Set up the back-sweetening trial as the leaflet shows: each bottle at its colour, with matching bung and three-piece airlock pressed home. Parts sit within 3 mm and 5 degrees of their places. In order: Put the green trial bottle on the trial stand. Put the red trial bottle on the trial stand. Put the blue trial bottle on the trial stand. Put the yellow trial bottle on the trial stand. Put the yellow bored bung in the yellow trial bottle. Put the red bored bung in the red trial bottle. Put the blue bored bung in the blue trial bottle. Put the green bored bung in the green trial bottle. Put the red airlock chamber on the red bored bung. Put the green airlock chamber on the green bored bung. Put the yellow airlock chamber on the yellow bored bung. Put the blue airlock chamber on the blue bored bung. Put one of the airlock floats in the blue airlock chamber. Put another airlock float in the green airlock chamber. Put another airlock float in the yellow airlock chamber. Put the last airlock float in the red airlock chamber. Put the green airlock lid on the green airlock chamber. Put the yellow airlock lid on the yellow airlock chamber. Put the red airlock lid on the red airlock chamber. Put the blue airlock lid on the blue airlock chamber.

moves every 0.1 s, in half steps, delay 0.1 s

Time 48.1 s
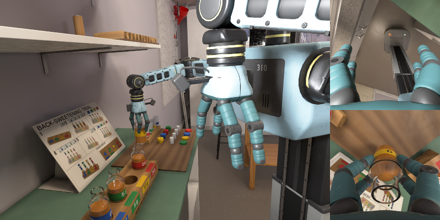C514 R464582493500600501552501415037t519475631i519527631m481527631r481474631e532519528 L523541342500600500474500596112t519566631i519434631m481434631r481566631e572503285

R509430378
R506434375
R504442371e421490450 Le500500500
R499450368e417488441
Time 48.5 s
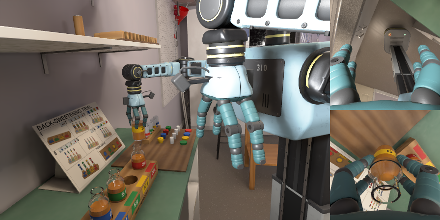C514 R465570474500600501552501415037t519475631i519527631m481527631r481474631e523519524 L524541342500600500474500596112t519566631i519434631m481434631r481566631e572503285

R495460367e413488427
R490472365e415492421
R486490366e417496410
R485510370e425502407
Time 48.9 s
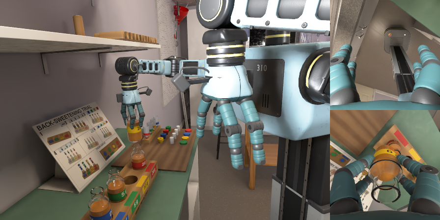C514 R464564452500600501552501415037t519475631i519527631m481527631r481474631e509517513 L523541342500600500474500596112t519566631i519434631m481434631r481566631e572503285

R486540385e439510414
R491568400
R495586423
R500590445
